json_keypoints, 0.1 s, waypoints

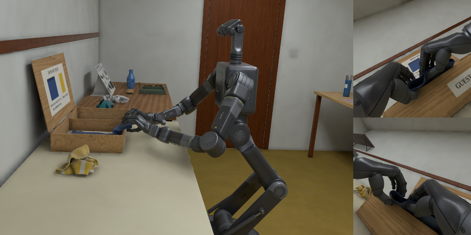R 569 8 943, 70 59 -41, 31 26 91, 0, tips 15 38 124, 21 53 126, 3 50 126, -12 47 122, -27 49 110. L 564 56 935, 85 -34 -41, -38 16 -91, 23, tips 15 -25 124, 21 -65 125, 4 -62 126, -13 -64 122, -28 -64 109. Base. Camera 448 1896 1447, -8 -97 -24, -100 7 5
{"right": {"points": [484.8, -62.3, 991.6, 565.4, 5.7, 933.5, 571.7, 11.0, 951.8], "thumb": [15.2, 37.6, 124.4], "index": [21.1, 52.5, 126.3], "middle": [2.6, 50.3, 125.9], "ring": [-12.4, 47.2, 121.7], "little": [-27.1, 49.0, 109.6]}, "left": {"points": [462.6, 97.6, 983.9, 556.1, 59.8, 915.5, 572.2, 53.1, 954.6], "thumb": [15.3, -25.5, 124.3], "index": [20.7, -64.7, 125.3], "middle": [4.0, -62.1, 125.7], "ring": [-12.5, -64.2, 121.6], "little": [-28.0, -63.9, 109.0]}, "base": [0.0, 0.0, 0.000]}

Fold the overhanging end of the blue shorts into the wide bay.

{"right": {"points": [484.6, -61.9, 991.7, 565.3, 6.1, 933.6, 571.5, 11.3, 951.9], "thumb": [21.1, 80.0, 99.6], "index": [18.5, 24.8, 112.1], "middle": [5.4, 36.8, 118.0], "ring": [-12.3, 46.9, 121.6], "little": [-27.1, 48.9, 109.6]}, "left": {"points": [463.4, 97.8, 986.7, 559.2, 59.0, 923.8, 570.8, 54.3, 951.9], "thumb": [15.4, -31.7, 124.4], "index": [20.7, -58.3, 125.3], "middle": [3.9, -54.3, 125.7], "ring": [-12.5, -57.7, 121.7], "little": [-27.1, -57.3, 109.0]}, "base": [0.3, 0.0, 0.000]}
